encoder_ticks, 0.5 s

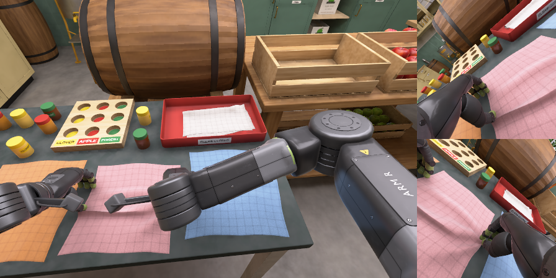R joints 84 8 -99 117 -140 95 -74, 372 68 22, 0 3 -100, 100 7 0, 0, tips 13 42 123, 23 51 126, 3 45 123, -13 47 122, -28 49 109. L joints 35 82 -52 135 32 -55 66, 395 304 17, 10 -3 -99, -99 2 -10, 44, tips 15 -17 124, 21 -76 125, 4 -76 125, -13 -77 122, -27 -79 109. Torso joints 249. Base. Head -3 42. Camera 114 -2 518, 69 -4 -73, -5 -100 1
3003,2141,927,3380,455,3133,1211,0,13,42,123,23,51,126,3,45,123,-13,47,122,-28,49,109,2448,2985,1455,3580,2409,1419,2803,44,15,-17,124,21,-76,125,4,-76,125,-13,-77,122,-27,-79,109,249,0,0,2048,2014,2526

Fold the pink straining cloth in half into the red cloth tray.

3040,2148,975,3409,510,3167,1200,0,19,68,109,18,30,116,5,39,120,-13,47,122,-28,50,109,2443,2984,1451,3578,2396,1423,2810,46,16,-16,124,21,-76,125,4,-75,125,-13,-78,122,-27,-79,109,249,0,0,2048,2014,2527
